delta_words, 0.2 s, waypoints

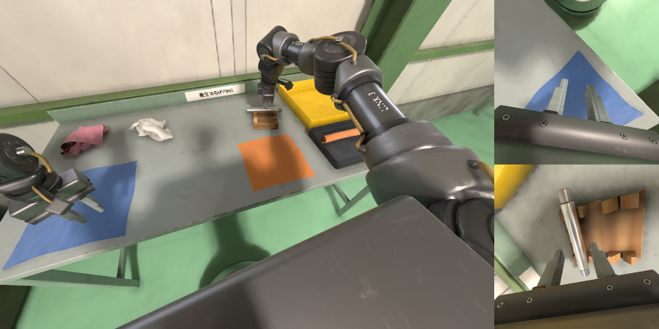R 88 440 723, 0 93 37, 1 37 -93, 43. L -401 407 163, 0 100 0, -69 0 -73, 30. Base. Head -22 52. Camera 523, 0 79 62, 100 0 0

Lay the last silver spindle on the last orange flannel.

R down 14 away 7 tipaway 0 L right 0 cw 1 open 1 B500500500
